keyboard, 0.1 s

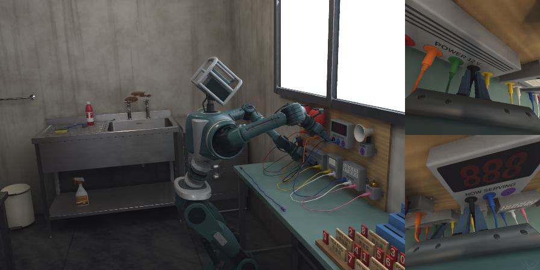R 621 459 1855, 75 65 14, 20 -1 -98, 12. L 596 640 2028, 80 60 -10, 18 -39 -91, 12. Base. Camera 717, -1 22 98, 100 4 0

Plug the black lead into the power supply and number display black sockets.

R> d2 x12 L> x12
